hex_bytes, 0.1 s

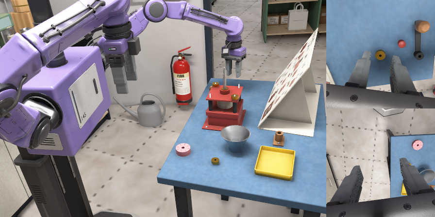R -132 342 750, 0 100 0, 22 0 98, 66. L 248 610 1316, 0 100 0, -75 0 66, 36. Base. Camera 710, -6 50 87, 99 11 0

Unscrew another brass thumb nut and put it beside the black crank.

8008008008008008004CD8BE7C67758048088E79EC800800800
